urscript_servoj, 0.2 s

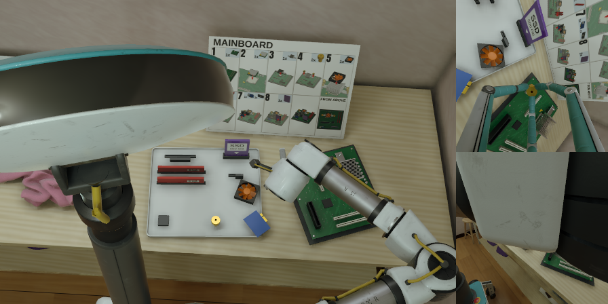R joints 104 63 -97 121 -117 73 -74, 581 -227 106, 55 -2 -84, 61 -67 42, 18, tips 0 -15 198, 12 7 199, -15 9 199. Torso joints 280. Base. Camera -144 -151 1472, 48 6 -88, 17 -99 3
servoj([1.8180, 1.0942, -1.7011, 2.1098, -2.0364, 1.2704, -1.2985])
rq_move(228)
set_thumb([0.000, -0.015, 0.198])
set_index([0.012, 0.007, 0.199])
set_middle([-0.015, 0.009, 0.199])
set_torso([0.280])
set_base([0.000, 0.000, 0.0000])

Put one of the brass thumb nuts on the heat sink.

servoj([1.8636, 1.1071, -1.7388, 1.8929, -1.9090, 1.2520, -1.6958])
rq_move(250)
set_thumb([0.000, -0.004, 0.195])
set_index([-0.007, 0.000, 0.192])
set_middle([0.004, -0.001, 0.192])
set_torso([0.279])
